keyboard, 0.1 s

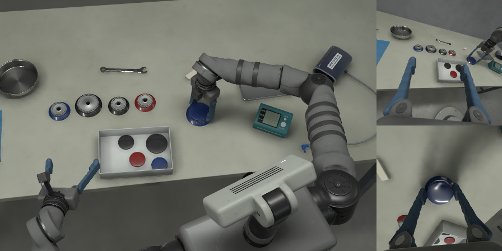R 133 1560 913, 0 100 0, 65 0 -76, 72. L -258 1367 601, 11 43 90, 99 -15 -5, 124. Camera 2394, 5 88 48, 100 -5 0

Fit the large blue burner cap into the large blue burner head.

R> z11
